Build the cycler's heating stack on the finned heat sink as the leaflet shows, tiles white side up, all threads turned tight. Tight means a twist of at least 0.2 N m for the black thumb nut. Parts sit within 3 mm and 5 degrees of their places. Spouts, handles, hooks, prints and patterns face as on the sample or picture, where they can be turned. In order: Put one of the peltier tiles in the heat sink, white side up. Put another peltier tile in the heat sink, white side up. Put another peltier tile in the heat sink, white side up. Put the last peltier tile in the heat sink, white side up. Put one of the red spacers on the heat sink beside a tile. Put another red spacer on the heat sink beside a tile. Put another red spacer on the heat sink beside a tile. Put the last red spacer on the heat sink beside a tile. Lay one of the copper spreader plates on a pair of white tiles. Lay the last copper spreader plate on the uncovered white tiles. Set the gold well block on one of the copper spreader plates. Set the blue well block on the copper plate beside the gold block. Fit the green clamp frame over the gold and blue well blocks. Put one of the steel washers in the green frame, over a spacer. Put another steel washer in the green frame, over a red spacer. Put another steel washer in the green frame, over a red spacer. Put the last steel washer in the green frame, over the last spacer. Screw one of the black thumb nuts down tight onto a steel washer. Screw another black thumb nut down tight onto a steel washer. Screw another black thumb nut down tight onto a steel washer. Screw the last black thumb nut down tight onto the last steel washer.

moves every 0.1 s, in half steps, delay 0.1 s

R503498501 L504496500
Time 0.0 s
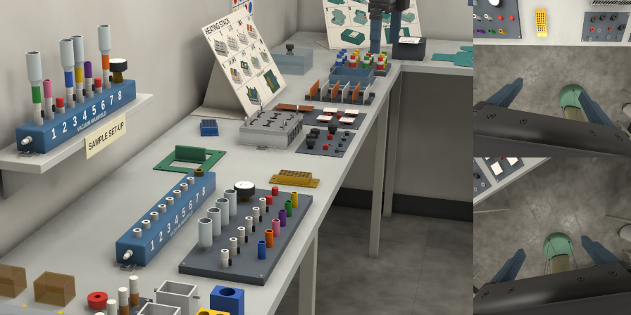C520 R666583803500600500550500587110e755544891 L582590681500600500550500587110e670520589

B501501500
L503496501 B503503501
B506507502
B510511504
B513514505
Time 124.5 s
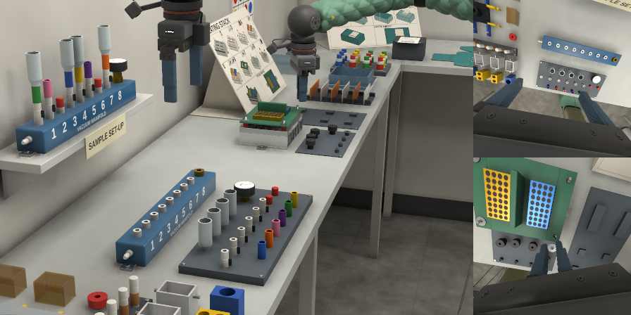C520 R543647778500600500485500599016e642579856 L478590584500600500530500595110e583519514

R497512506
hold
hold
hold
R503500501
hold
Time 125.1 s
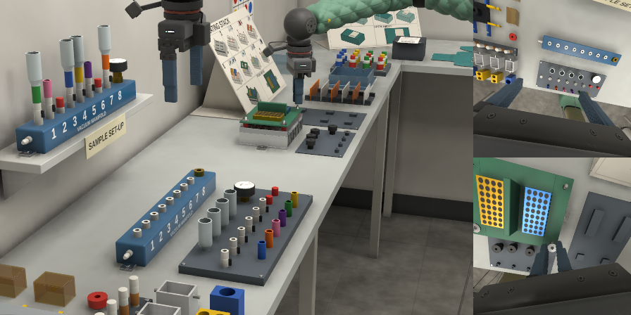C520 R542649779500600500485500599016e642579856 L478590584500600500530500595110e583519514

hold
R500502500
R500506500
R501508502
R501508502
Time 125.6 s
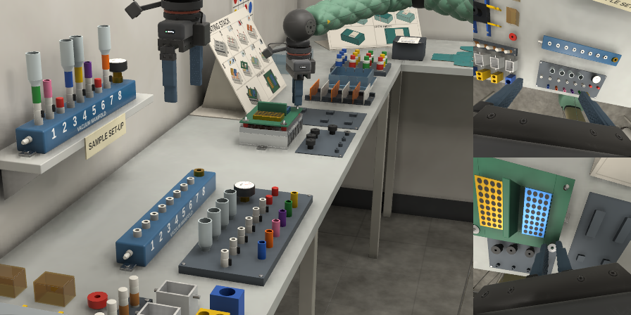C520 R541650779500600500485500599016e641580856 L478590584500600500530500595110e583519514

R503510501
R503512501
R503512501
R501506502
R503502501
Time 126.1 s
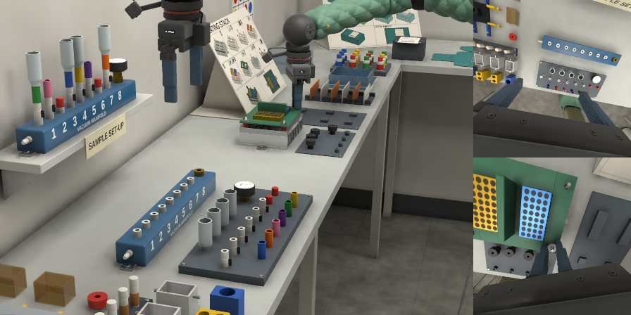C520 R541653779500600500485500599016e641581856 L478590584500600500530500595110e583519514

hold
hold
R503502501500500500510
R503502501500500500508
hold
R503502501
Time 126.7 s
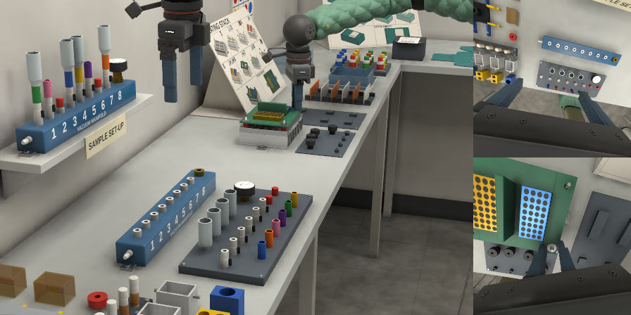C520 R541653779500600500485500599024e641581856 L478590584500600500530500595110e583519514

R503500501
R503492501
R504480500
R519470497500504500500
R538470491500510500503
R564486483500516500500
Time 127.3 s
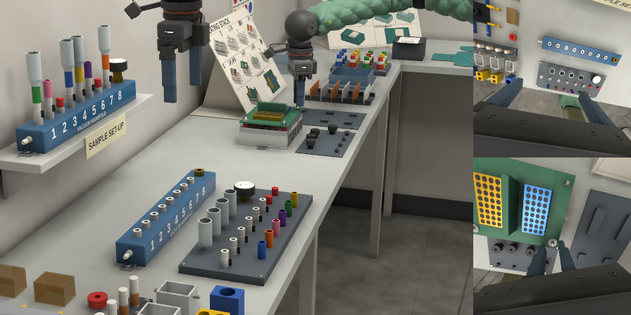C520 R545649778500600500489500599026e644580857 L478590584500600500530500595110e583519514

R581504476500522500500e534500511
R590518473500524500500
R589526474500524500500
R581534476500522500500
R569534480498518501500
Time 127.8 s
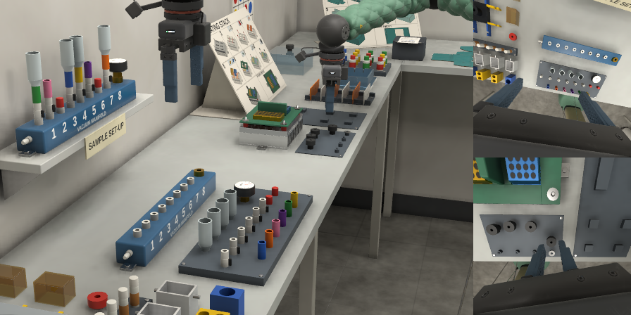C520 R567654771500600501510499599027e655582860 L478590584500600500530500595110e583519514

R551532486497514499500
R536528491499510498500
R522522495
R511516499500502500500
R504506500
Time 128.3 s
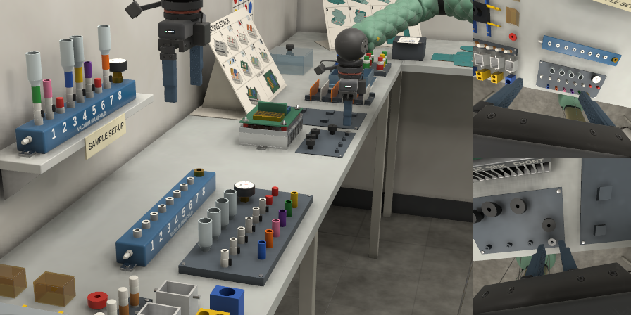C520 R576661768500600500518500598027e659586861 L478590584500600500530500595110e583519514

hold
hold
R504504500
R506512499e489502497
R506518499e490502499
R504520500
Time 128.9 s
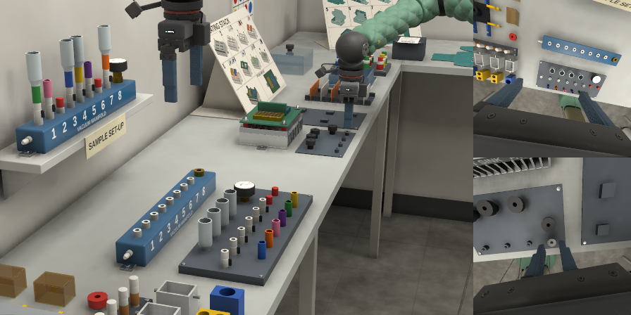C520 R576664768500600500518500598027e659586861 L478590584500600500530500595110e583520514

R503516501
R503508501
R503502501
hold
R502498499500500500485
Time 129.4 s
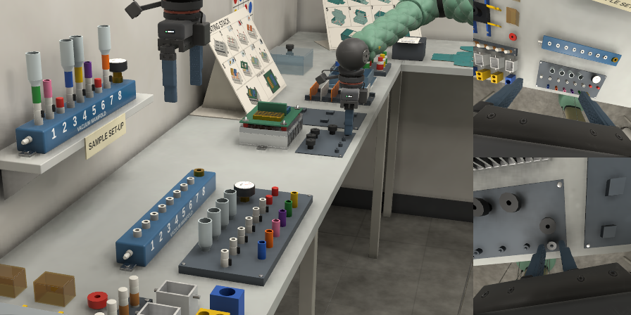C520 R577667768500600500518500598027e659588861 L478590584500600500530500595110e583520514

hold
hold
hold
R501496502
R501486502500500500494
R499474503
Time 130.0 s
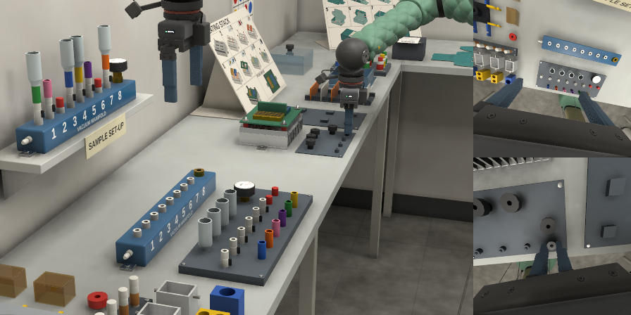C520 R577666768500600500518500598017e659587861 L478590584500600500530500595110e583520514

R481462508500504500500
R459454513500508500500
R435450522500510500500
R419452526500514500500e453478489
R411456528500516500500e448476488
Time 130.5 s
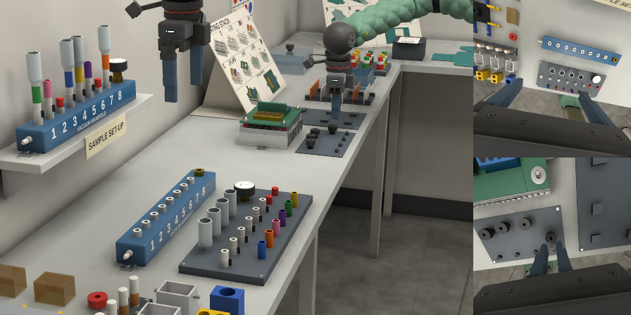C520 R563654772501600500526500597017e653583859 L478590584500600500530500595110e583519514

R411462528501516502500
R407464530501516502500
R410468531501514502500
R406474533501516502500e437490477
R407480530501516502500e436490476
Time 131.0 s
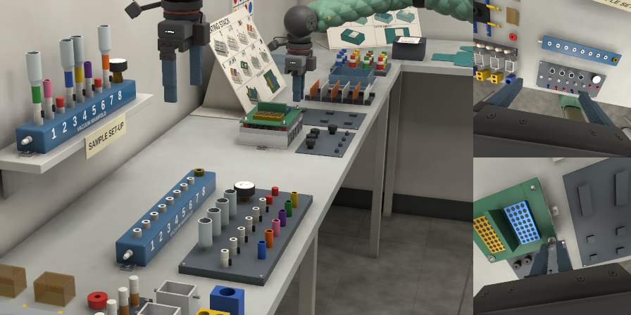C520 R537646780501600500540500592017e639579855 L478590584500600500530500595110e583520514

R413486529501514502500e438498475
R423496526501514502500e446502477
R441508521499512503500
R462518514
R481520508500502500500
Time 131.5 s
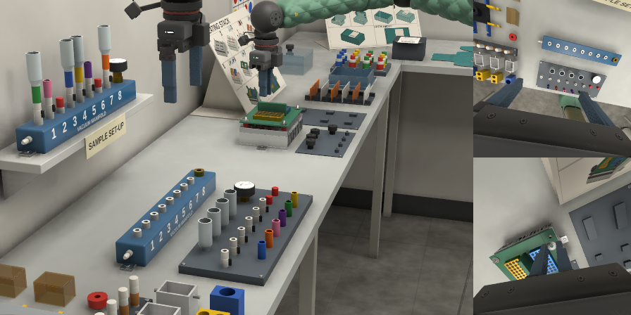C520 R518647786500600500550500587017e628579850 L478590584500600500530500595110e583520514

R496514505500502500500
R503506501
hold
hold
hold
R504504500
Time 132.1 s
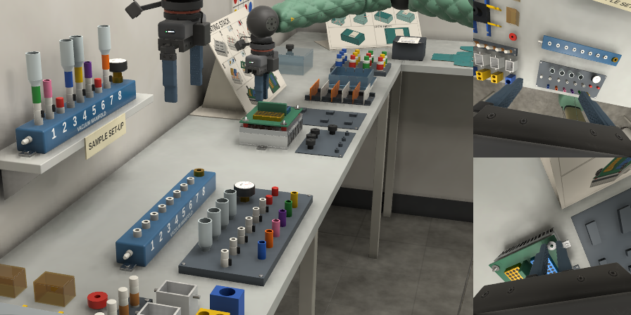C520 R517649787500600500551500586017e627580850 L478590584500600500530500595110e583520514

R508510498
R506510499
R504506500
R503508501
R503510501
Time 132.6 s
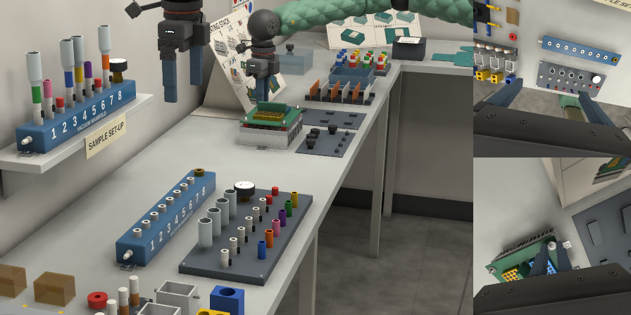C520 R518652786500600500551500586017e627581850 L478590584500600500530500595110e583520514

R503508501
R503506501
hold
hold
hold
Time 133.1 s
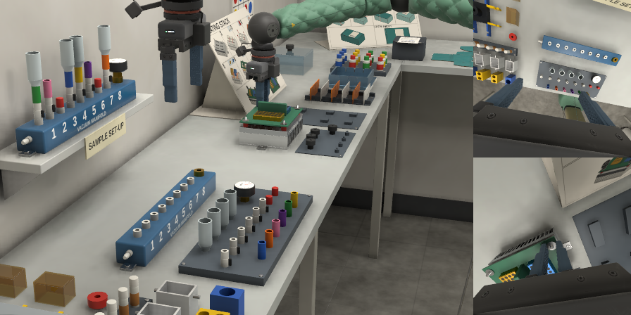C520 R518653786500600500551500586017e627582850 L478590584500600500530500595110e583520514

R503504501500500500510
R503504501500500500507
hold
hold
R503502501
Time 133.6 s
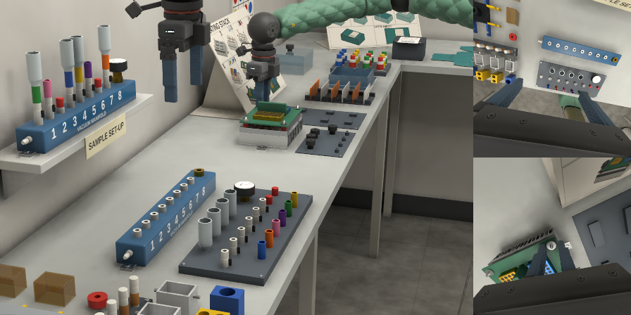C520 R518653786500600500551500586024e626582850 L478590584500600500530500595110e583520514

R503492501
R504478500500500500514
R512452493500496500500
R526438486500492500500e503476501
R552446469500486500500e512480505
R573468453500480500500e518492508
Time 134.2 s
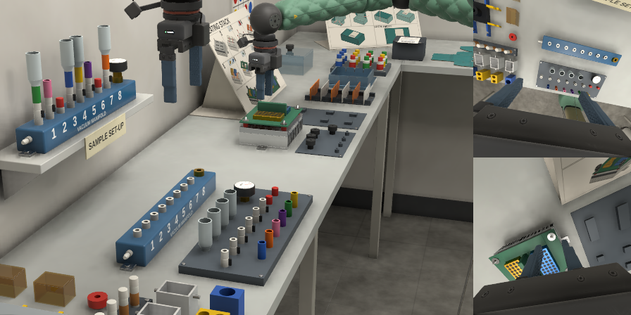C520 R521643784500600500547500588038e630577851 L478590584500600500530500595110e583519513

R584492445500476500500e521498509
R582510446500476500500
R581526449499476498500
R577534449499476498500
R567544456500480500500
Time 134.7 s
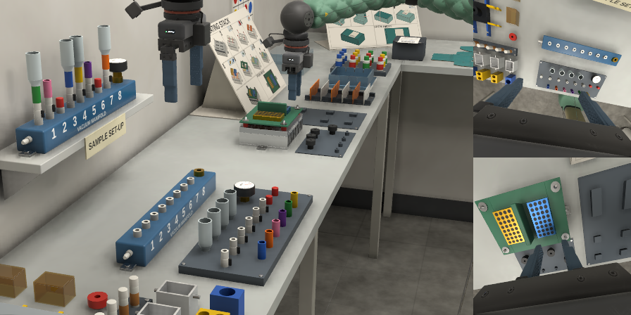C520 R543645769500600501526500597038e636579854 L478590584500600500530500595110e583520514

R554550466498484501500
R536550478497490499500e495518498
R519544489499496498500e489516497
R507530496500498500500
R504522500
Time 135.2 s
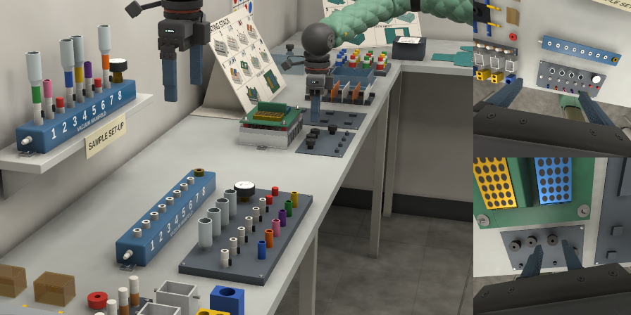C520 R553658762500600500516500599038e637584854 L478590584500600500530500595110e583519514

hold
hold
hold
R504504503
R504512503
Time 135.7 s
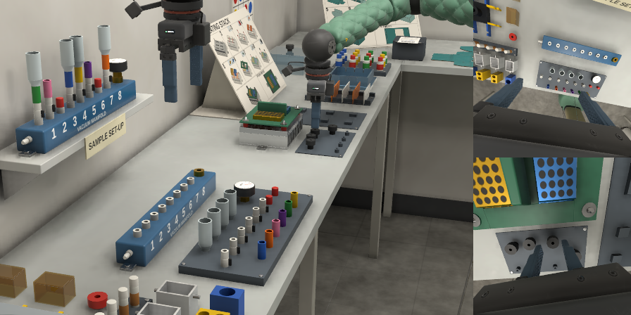C520 R553660762500600500515500599038e637585854 L478590584500600500530500595110e583519514

R504520503
R504522503
R504518503
R503510501
hold
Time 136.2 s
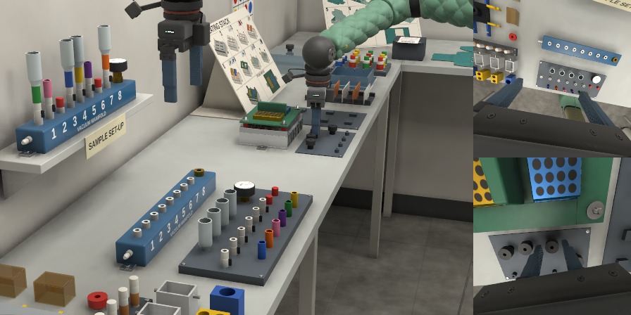C520 R554665762500600500515500599038e637587854 L478590584500600500530500595110e583519514

hold
R503498501500500500478
hold
R501498502
hold
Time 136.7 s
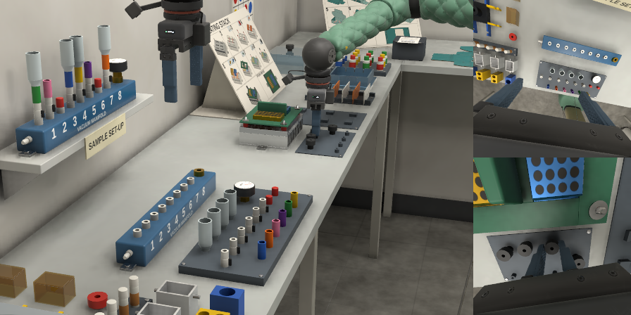C520 R554666762500600500515500599025e637587854 L478590584500600500530500595110e583519514

R503496501
R503486501
R501472502
R497450504
R491430509500496500500e496468497 Le486498512
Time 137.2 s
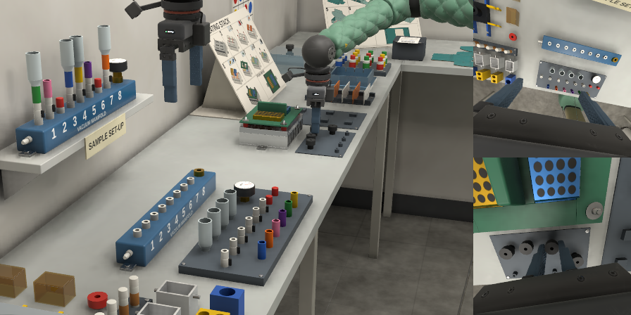C520 R553662762500600500515500599024e637585855 L478590584500600500530500595110e583519514

R471426523500490500500
R451430536500486500500
R434442545500480500500
R426458552500478500500
R423470556500478500500e467490486
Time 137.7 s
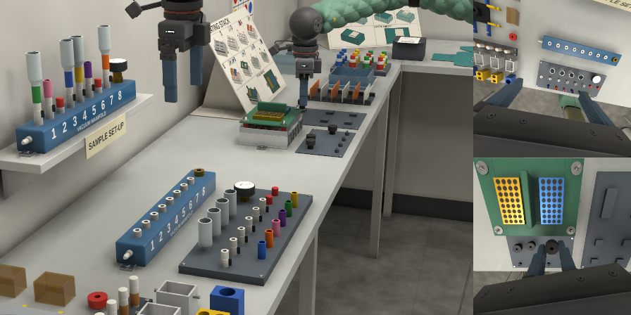C520 R541644771500600500502500600024e635578853 L478590584500600500530500595110e583520514

R423480556501478502500e464490483
R428490551501478502500e464496483
R440502544501480502500
R451508536501484502500
R464516526501490502500
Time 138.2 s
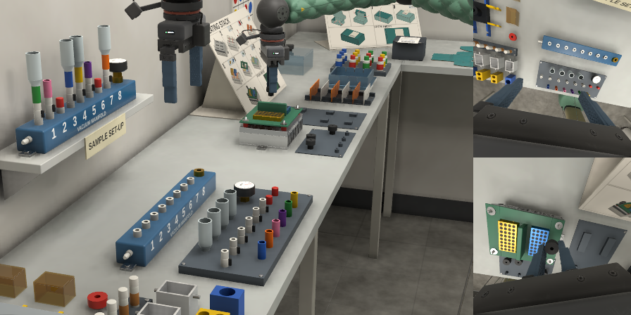C520 R521642784500600500482500598024e628577850 L478590584500600500530500595110e584520514

R483518514501494502500
R497514506
R503506501
hold
R503498501
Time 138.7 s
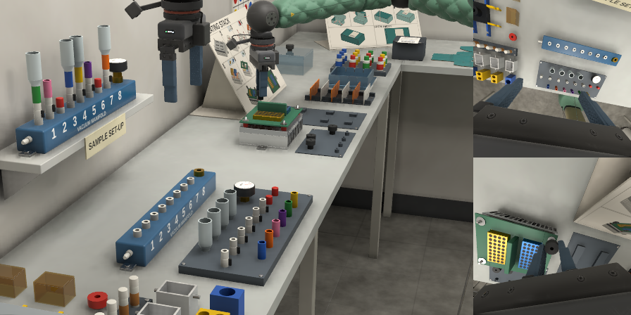C520 R517645787500600500478500598024e627579850 L478590584500600500530500595110e584520514

hold
R503500501
R504504500
R505508502
R505508502
